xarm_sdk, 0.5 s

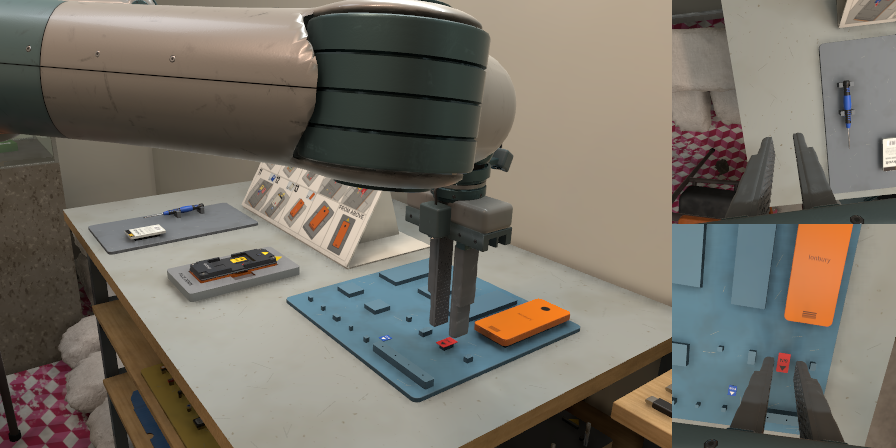R 460 -608 45, 0 -1 -100, -44 -90 1, 24. L 733 172 158, 0 -1 -100, -42 -91 1, 23. Base. Camera -183 -811 402, 82 47 -33, 50 -87 0
right.set_servo_cartesian([460.0, -607.6, 45.2, 179.7, 0.0, -26.2])
right.set_gripper_position(158)
left.set_servo_cartesian([732.9, 171.7, 157.9, 179.6, -0.1, -24.9])
left.set_gripper_position(150)
base.move(0.0, 0.0, 0.0)

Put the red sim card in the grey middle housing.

right.set_servo_cartesian([460.5, -607.9, 20.8, 180.0, 0.0, -27.3])
left.set_servo_cartesian([733.0, 171.5, 157.9, 179.6, -0.1, -24.9])
